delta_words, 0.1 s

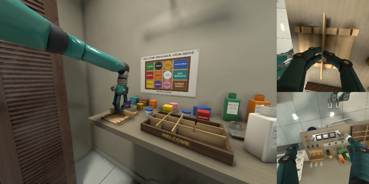R 471 -208 -7, 0 100 1, -76 -1 65, 126, tips 0 -75 146, 12 74 147, -12 74 147. L -101 176 516, -6 99 -8, 54 10 84, 0, tips 0 7 145, 12 -9 146, -12 -9 146. Base. Head 40 8. Camera 219, 0 14 99, 100 0 0

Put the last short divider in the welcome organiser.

R right 0 L up 4t500472481i500524487m500524487 B500500500
